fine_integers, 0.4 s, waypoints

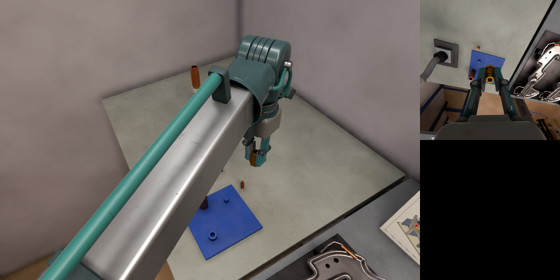R 69 -924 182, 0 0 -100, -98 20 0, 17. Base. Camera -78 -559 623, 42 -57 -71, -84 -53 -7
6871,-92394,18230,19802,-24325,-6,1660,0,0,0

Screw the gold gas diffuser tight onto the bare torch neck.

22878,-92989,23628,21791,-22583,-11,882,-2,4,-1
